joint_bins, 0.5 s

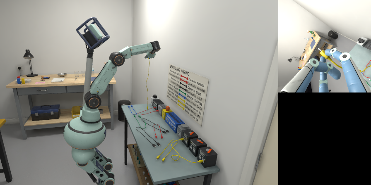R joints -10 18 54 -120 -83 -78, 516 304 591, 6 89 -45, 2 -45 -89, 18, tips 0 28 101, 13 2 146, -11 1 144. Torso joints 266. Base. Camera -11 -1343 795, 25 92 -32, 97 -25 3

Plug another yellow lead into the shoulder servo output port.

129 124 128 136 135 131 6 128 128 128 128 128 128 128 128 128 128 128 128 128
